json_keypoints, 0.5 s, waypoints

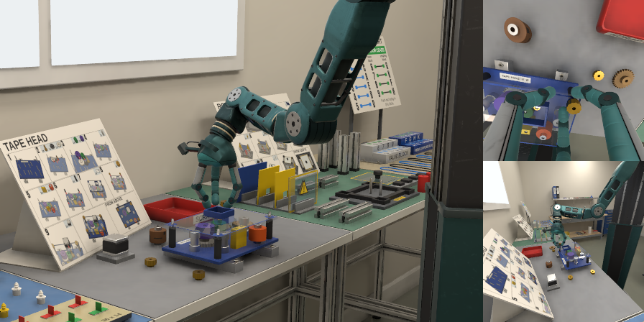R 392 -296 949, 0 0 -100, -77 -64 0, 33, tips 0 -24 152, 20 12 152, -24 14 153. Base. Camera 201 1552 1401, 7 -98 -19, -100 -8 3
{"arm": {"points": [392.2, -295.5, 1068.8, 412.4, -278.8, 948.7, 371.6, -312.8, 948.8], "thumb": [0.0, -23.9, 152.2], "index": [20.3, 11.7, 151.9], "middle": [-23.7, 13.7, 153.2]}, "base": [0.0, 0.0, 0.000]}

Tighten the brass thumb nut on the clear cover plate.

{"arm": {"points": [352.3, -289.7, 1067.5, 371.9, -273.4, 947.5, 332.8, -305.9, 947.5], "thumb": [0.0, -23.6, 152.0], "index": [20.5, 12.0, 152.0], "middle": [-20.2, 11.8, 151.9]}, "base": [0.3, 0.0, 0.000]}
